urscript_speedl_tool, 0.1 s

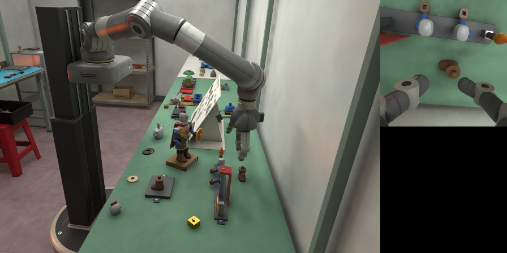R 201 484 885, 1 100 7, 0 -7 100, 37, tips 0 -31 176, 30 125 157, 0 29 178, -30 125 157. Camera 1425, 1 41 91, 100 -3 0

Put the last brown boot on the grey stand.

speedl(in_tool([-0.075, 0.068, 0.108, 0.00, 0.00, 0.00]), a=5)
rq_move(193)
set_thumb([0.000, 0.000, 0.000])
set_index([0.000, 0.000, 0.000])
set_middle([0.000, 0.000, 0.000])
set_ring([0.000, 0.000, 0.000])
